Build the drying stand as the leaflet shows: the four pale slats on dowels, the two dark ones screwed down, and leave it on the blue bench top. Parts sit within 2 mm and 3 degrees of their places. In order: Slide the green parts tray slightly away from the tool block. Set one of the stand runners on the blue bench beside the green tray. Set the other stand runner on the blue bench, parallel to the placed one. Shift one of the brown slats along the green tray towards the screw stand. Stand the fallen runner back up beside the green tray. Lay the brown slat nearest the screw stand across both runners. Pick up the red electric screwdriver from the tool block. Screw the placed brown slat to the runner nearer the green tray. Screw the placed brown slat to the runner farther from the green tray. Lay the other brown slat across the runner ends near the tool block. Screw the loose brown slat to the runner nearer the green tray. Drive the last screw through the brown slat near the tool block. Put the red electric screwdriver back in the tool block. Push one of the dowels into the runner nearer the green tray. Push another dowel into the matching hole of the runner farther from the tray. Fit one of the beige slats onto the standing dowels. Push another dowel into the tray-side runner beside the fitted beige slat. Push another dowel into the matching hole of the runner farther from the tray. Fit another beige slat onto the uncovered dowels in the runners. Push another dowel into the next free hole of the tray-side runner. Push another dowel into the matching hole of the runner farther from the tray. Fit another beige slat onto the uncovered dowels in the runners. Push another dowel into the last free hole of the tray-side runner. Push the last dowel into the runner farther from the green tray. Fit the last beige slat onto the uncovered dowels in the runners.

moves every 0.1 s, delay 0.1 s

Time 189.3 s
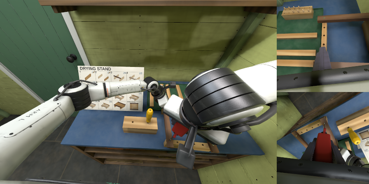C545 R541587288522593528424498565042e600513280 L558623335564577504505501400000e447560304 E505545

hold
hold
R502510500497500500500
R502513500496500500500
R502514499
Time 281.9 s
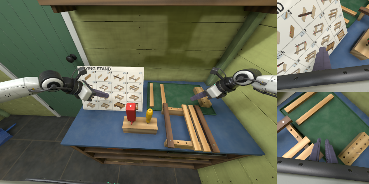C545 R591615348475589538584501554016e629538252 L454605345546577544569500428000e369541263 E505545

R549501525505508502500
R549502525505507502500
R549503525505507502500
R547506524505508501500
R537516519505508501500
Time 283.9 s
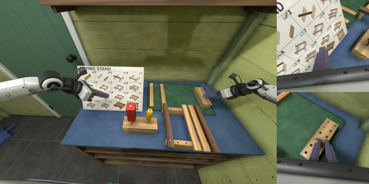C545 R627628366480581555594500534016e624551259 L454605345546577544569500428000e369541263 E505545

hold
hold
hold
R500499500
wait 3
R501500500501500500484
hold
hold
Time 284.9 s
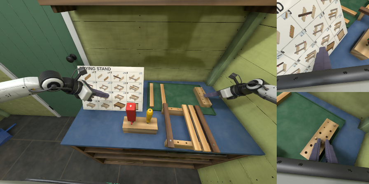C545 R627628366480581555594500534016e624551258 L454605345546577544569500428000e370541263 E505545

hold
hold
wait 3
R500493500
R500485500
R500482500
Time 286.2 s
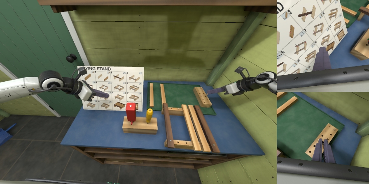C545 R623615361476581554591500541006e630544250 L454605345546577544569500428000e369541263 E505545

R464493458500491501500e515490463
R463495457500490501500e512493465
R462496457500490501500
R463496457499490501500
R463497456499490501500
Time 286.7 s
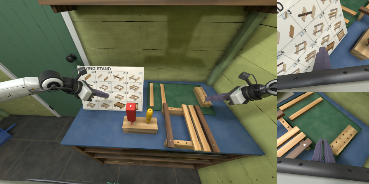C545 R603611338467581549583499556006e636540230 L454604345546577544569500428000e369541263 E505545

R463496456499490501500
R463496456499490500500
R463496457499490500500
R464496457500490501500
R464496457500490501500
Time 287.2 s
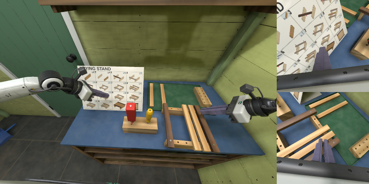C545 R585609316460581543573500569006e637539218 L454604345546577544569500428000e369541263 E505545

R464496457499490501500
R464497457499490500500
R464500457500489500500
R466507459500490501500
R477521472499492501500
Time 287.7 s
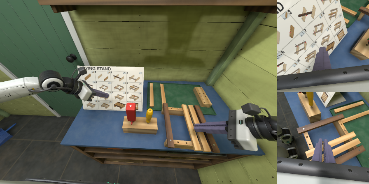C545 R563608290452581534557499582006e636538205 L454604345546577544569500428000e370541263 E505545

R489531486499493500500
R496523495
hold
hold
hold
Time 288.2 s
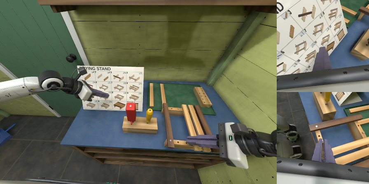C545 R558617284449581529550500586006e636538208 L454604345546577544569500428000e369541263 E505545

hold
hold
R500500501
hold
hold
hold
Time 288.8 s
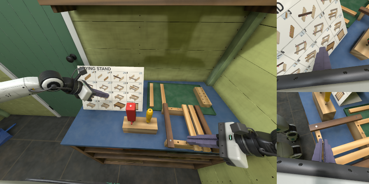C545 R558617285449581530550500586006e636538209 L454604345546577544569500428000e369541263 E505545

R501504499
R501507499
R501508499
R501508500
R500509500
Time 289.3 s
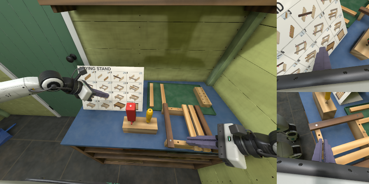C545 R559619284449581529550500586006e636539209 L454604345546577544569500428000e369541263 E505545

R500510500
R500509500
hold
hold
R500504501499500500510
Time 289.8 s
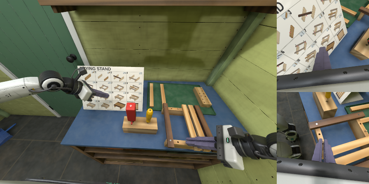C545 R559621284449580530550500586006e637539210 L454605345546577544569500428000e370542263 E505545

R500501501499500500509
hold
hold
hold
R500499500
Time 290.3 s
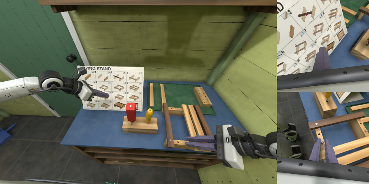C545 R559621284448580530550500586015e637539210 L454604345546577544569500428000e369541263 E505545

R500496499
R500493499499500499500
R500494499496500493500
R501497500493500488500
R501499501495500491500
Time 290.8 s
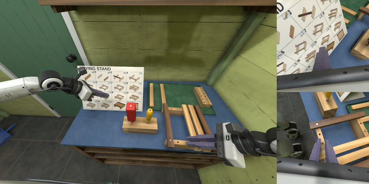C545 R559619284454585526550501587015e637539211 L454604345546577544569500428000e369541263 E505545

hold
hold
hold
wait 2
R500501499
hold
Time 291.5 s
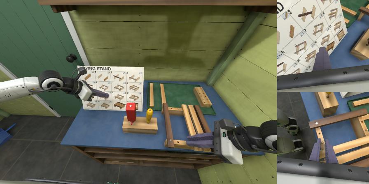C545 R559619284459588523550501586015e637540216 L454604345546577544569500428000e369541263 E505545

hold
hold
R500500500500500500485
hold
hold
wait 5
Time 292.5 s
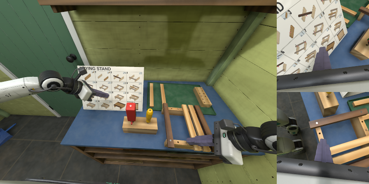C545 R559619284459588523550501586000e637540216 L454604345546577544569500428000e369541263 E505545

R500501500
R500504500
R500509499
R501514498
R502521497
R503524496
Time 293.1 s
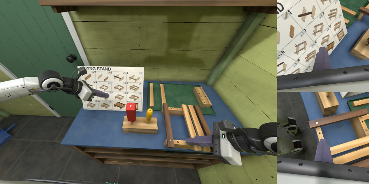C545 R559621284458587525550499586000e637540216 L454605345546577544569500428000e370542263 E505545

R503524496
R503522495
R503521495
hold
hold
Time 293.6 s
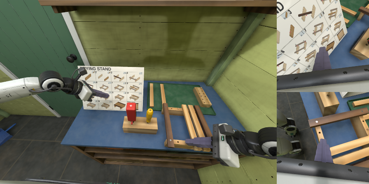C545 R559623284457586527550498586000e637540215 L454605345546577544569500428000e370542264 E505545

R502509498
R500499499
R498496501
hold
R500499500500500499500
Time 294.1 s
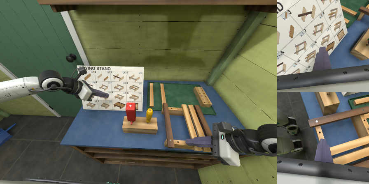C545 R559622284458588524550501586000e637540216 L454604345546577544569500428000e369541263 E505545

hold
hold
R499488508500506500537
R499478518500512500500
R497481533499514499500
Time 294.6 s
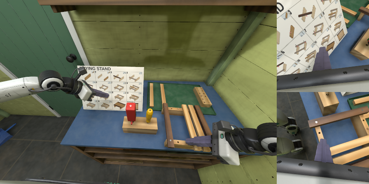C545 R559619286461588526556500583000e637540218 L454604345546577544569500428000e369541263 E505545

R495489547499514499500
R495496554500515500500
R495499554500515500500
R494500553500515500500e486504547
R494500554500515499500e484503545
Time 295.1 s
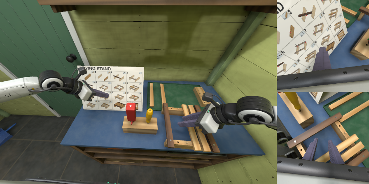C545 R556614312470589534576501565037e632544244 L454604345546577544569500428000e369542263 E505545

R495500554501515499500e481504542
R496501553501515499500e478504540
R496500553500515500500e476504538
R496500553500515500500e473503537
R496501553500516499500e470502536
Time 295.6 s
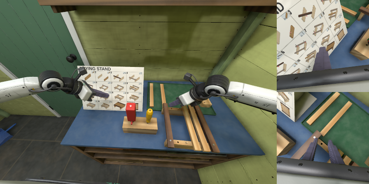C545 R554614342481590540591501541037e620546266 L454605345546577544569500428000e369541263 E505545

R496501553501516499500e467503534
R495503553501515500500e464504532
R496508551500516500500e460504531
R498518544500517499500
R499528534500517499500
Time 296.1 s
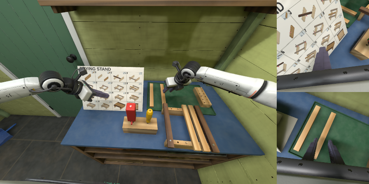C545 R551617370495590543599501511037e598548284 L454605345546577544569500428000e369542263 E505545

R501536521501515500500
R502537510501512500500
R502524503501507499500
hold
hold
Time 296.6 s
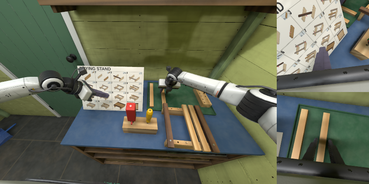C545 R551632378504590543600500490037e588555288 L454605345546577544569500428000e369541263 E505545

R501501500500500500500
R501501500
R500501500
R500505500
R500511500
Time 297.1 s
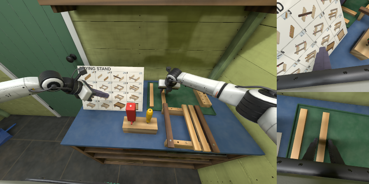C545 R551632378505590543599500490037e588555288 L454605345546577544569500428000e369541263 E505545

R499514500
R499512500500500501500
R500507499
R500502500
hold
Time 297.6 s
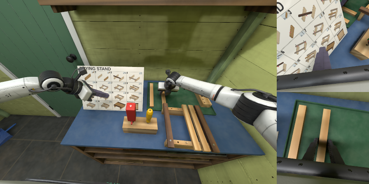C545 R551637378504590543599500490037e587558287 L454605345546577544569500428000e369541263 E505545

hold
R500500500500500500463
hold
hold
hold
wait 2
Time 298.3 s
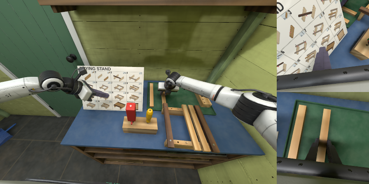C545 R551637378504590543599500490027e587558287 L454605345546577544569500428000e369541263 E505545

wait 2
R500486500
R500471500
R500457500
R501452497
R502456485
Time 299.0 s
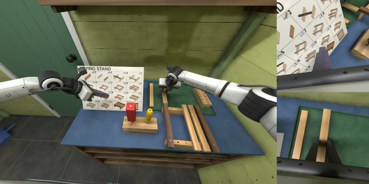C545 R551624378504590544599500490027e591550287 L454605345546577544569500428000e369541263 E505545

R505467470
R507481458
R508491451
R508498448e532495477
R508501448e528496477
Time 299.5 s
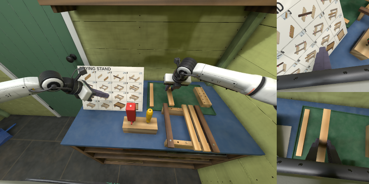C545 R554611361504590544599501490027e605545280 L454605345546577544569500428000e369541263 E505545

R508502447e526497476
R508501447
R508501448
R508502448
R509505448
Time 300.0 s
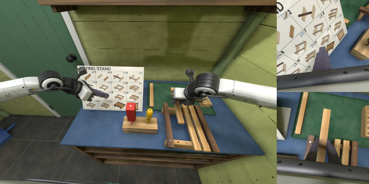C545 R558610330504590544599501490027e622544263 L454604345546577544569500428000e369541263 E505545

R508510450
R506521462
R503528478e503508491
R501519490
R500506497
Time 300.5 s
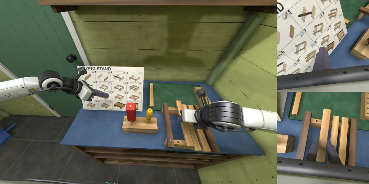C545 R561618311504590544599500490027e627547254 L454604345546577544569500428000e369541263 E505545

hold
hold
R501503501
R502504501
R502503500
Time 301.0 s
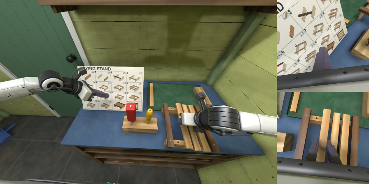C545 R562621310504590543599500490027e628548253 L454605345546577544569500428000e369541263 E505545

R501502500
R500502500
R500504500
R500507499
R501509498
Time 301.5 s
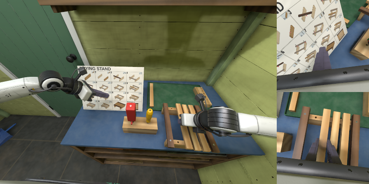C545 R562622310504590543599501490027e628548253 L454605345546577544569500428000e370541263 E505545

R501509498
hold
hold
R502512497497500500500
R502517496495501499500
R503520495495501499500
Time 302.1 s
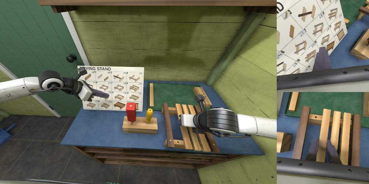C545 R562623310504590544599501490027e628549253 L454605345546577544569500428000e370542263 E505545

R503522494494501500500
R504522494
hold
hold
hold
R502511497497500500510
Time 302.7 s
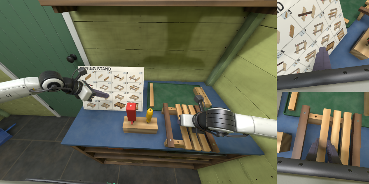C545 R562624311504590543599500490027e628550254 L454605345546577544569500428000e370542264 E505545

R501502499500500500505
R500500500
R500498501
R499498501
R498498501
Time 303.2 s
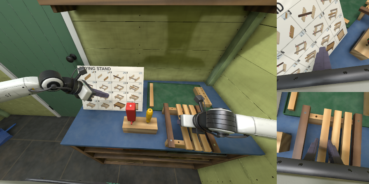C545 R562624310504590543599500489033e627550253 L454604345546577544569500428000e369541263 E505545

R498495500
R499490500
R499486500
R500486500
R500491499
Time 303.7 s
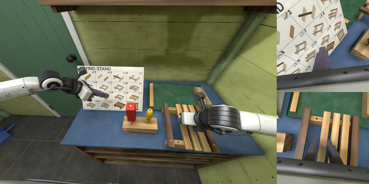C545 R561619310504590543599500490032e628548253 L454604345546577544569500428000e369541263 E505545

hold
hold
hold
R510495512502502500484
R521490524504504499500e504491494
R528493532504504499500
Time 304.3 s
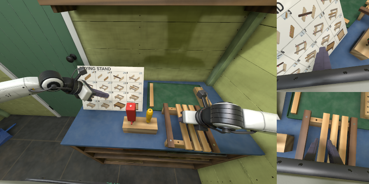C545 R563617312505590544599500489032e628547252 L454605345546577544569500428000e370541263 E505545

R531498537503503499500
R533501539503503500500
R534502539504504500500
R534502538505504499500
R533502538505504499500
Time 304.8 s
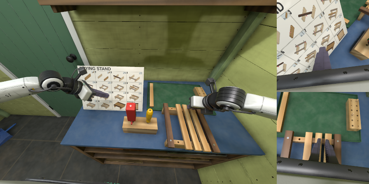C545 R580615332509587549598500481016e630545249 L454604345546577544569500428000e369541263 E505545

R533502539504504499500e497499507
R533502539504504499500
R533501539504504499500
R533502538504504498500
R533502538505504498500
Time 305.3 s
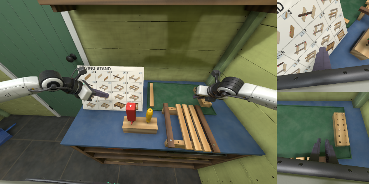C545 R601616355515582555596500473016e627546255 L454604345546577544569500428000e369541263 E505545

R533502538505504499500
R533502538504504499500
R533502538504504498500e484504523
R533503538504504498500e481504525
R531504537504503499500
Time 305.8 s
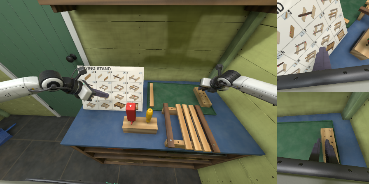C545 R620618376521578559594500466016e619549266 L454605345546577544569500428000e369541263 E505545

R526511531504503499500
R519516523503504498500
R509512512
R502504504
R500501500501500500500
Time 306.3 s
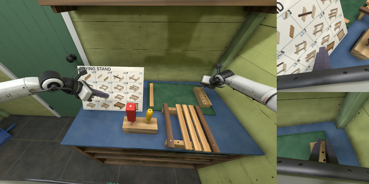C545 R630623388526575561592499461016e610553274 L454605344546577544569500428000e369541263 E505545

hold
hold
R498505500
R497510500
R497512500
